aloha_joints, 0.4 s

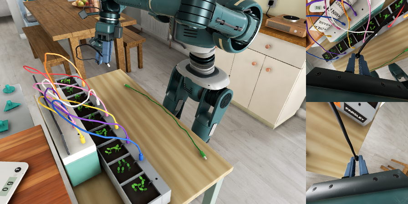R joints 92 93 -117 125 58 -64 2, 348 -427 107, 26 -15 -95, 61 -74 28, 12. L joints 112 13 -96 92 97 -90 31, 467 7 332, 24 9 -97, -69 -68 -24, 12. Torso joints 466. Base. Camera 727 670 673, -45 -65 -61, -82 57 0
[1.960, 0.218, -1.683, 1.602, 1.691, -1.578, 0.550, 0.11, 1.608, 1.623, -2.037, 2.181, 1.007, -1.108, 0.026, 0.11, 0.466, 0.000, 0.000, 0.000]

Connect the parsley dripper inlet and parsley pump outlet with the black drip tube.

[1.865, 0.084, -1.711, 1.321, 1.538, -1.359, 0.607, 0.00, 1.613, 1.621, -2.030, 2.165, 1.024, -0.917, 0.225, 0.00, 0.466, 0.000, 0.000, 0.000]
